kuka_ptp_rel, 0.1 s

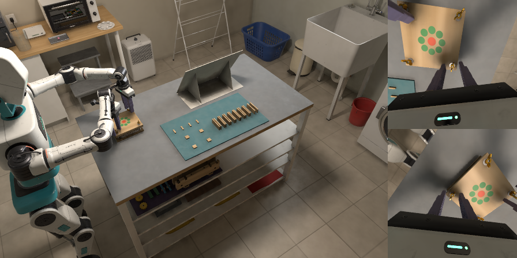R joints 85 2 -86 77 84 -93 -54, 460 48 938, 0 0 -100, 78 62 0, 42. L joints 82 25 -78 63 -100 94 55, 589 190 937, 0 0 -100, -31 95 0, 42. Torso joints 388. Base. Camera 331 -1210 2132, 31 63 -72, 88 -47 -4

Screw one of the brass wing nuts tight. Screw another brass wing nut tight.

R: PTP_REL {A1 1.10, A2 -0.03, A3 -1.26, A4 0.13, A5 1.18, A6 0.89, A7 -11.84}
L: PTP_REL {A1 -0.27, A2 0.26, A3 0.53, A4 0.61, A5 -0.43, A6 0.19, A7 12.23}
SET_torso({t1 -1.3})
